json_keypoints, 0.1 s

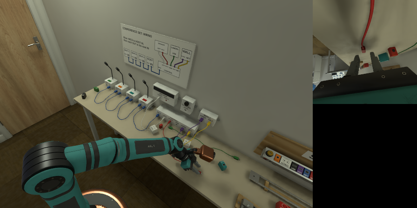R 667 -250 36, 36 -64 -68, 87 49 0, 32. Base. Camera 180 -367 880, 53 54 -65, 74 -67 5
{"arm": {"points": [624.3, -172.9, 117.3, 644.7, -262.6, 36.0, 690.0, -237.2, 36.0]}, "base": [0.0, 0.0, 0.000]}

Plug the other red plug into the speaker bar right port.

{"arm": {"points": [628.4, -175.9, 100.9, 646.1, -266.0, 19.4, 692.1, -242.0, 19.4]}, "base": [-0.1, 0.0, 0.000]}
